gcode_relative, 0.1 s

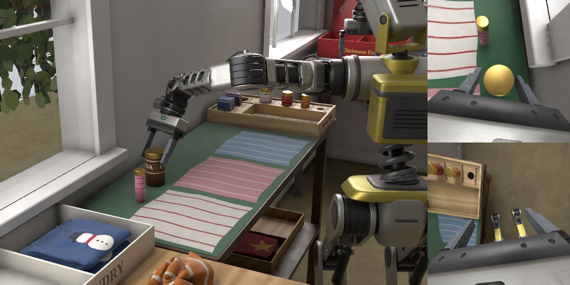R 465 14 271, 0 0 -100, 0 -100 0, 110. L -41 668 84, -41 35 -84, 64 77 1, 73. Base. Camera -1559 476 678, 94 2 -34, 2 -100 1

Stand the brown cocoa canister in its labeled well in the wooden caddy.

T2 G91 G1 X0.3 Y-0.6 Z-0.4 A0.0 B0.0 C0.0 S69.7
